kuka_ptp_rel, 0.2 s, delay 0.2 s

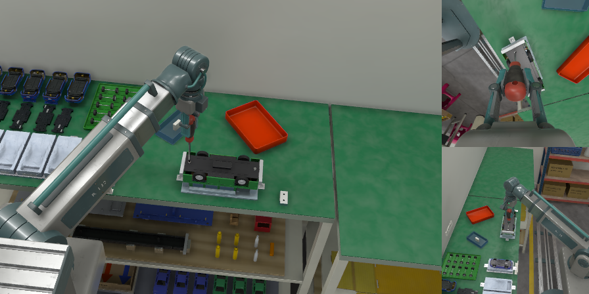R joints 34 107 50 51 0 -107 80, 495 -297 230, 0 0 -100, 91 -41 0, 28. Torso joints 599. Base. Camera -562 -425 1337, 67 2 -74, 9 -99 5

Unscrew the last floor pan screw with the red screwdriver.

PTP_REL {A1 0.09, A2 0.14, A3 -0.3, A4 -0.3, A5 0.02, A6 -0.06, A7 -25.57}
GRIP(23.5)
